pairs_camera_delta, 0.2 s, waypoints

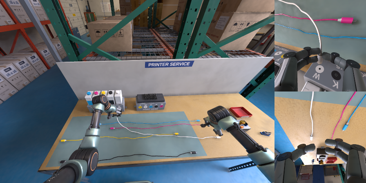R 533 259 651, 42 59 68, -21 -67 71, 22, tips 0 -20 129, 12 19 131, -12 19 131. L -163 199 764, 35 60 72, -93 29 21, 5, tips 0 13 129, 12 -7 130, -12 -12 131. Base. Camera 1588, 0 -75 -66

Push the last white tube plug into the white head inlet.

R: position x=+27 y=+13 z=+2 rotation rx=-1.1 ry=-1.3 rz=+9.0 grip=+1 thumb thumb_x=+0 thumb_y=+0 thumb_z=+0 index index_x=+0 index_y=+0 index_z=+0 middle middle_x=+0 middle_y=+0 middle_z=+0 | L: position x=+0 y=+0 z=+0 grip=-5 thumb thumb_x=+0 thumb_y=-16 thumb_z=-10 index index_x=+0 index_y=+14 index_z=-8 middle middle_x=+0 middle_y=+15 middle_z=-9 | base forward=+0 left=+0 turn_left=+0.0
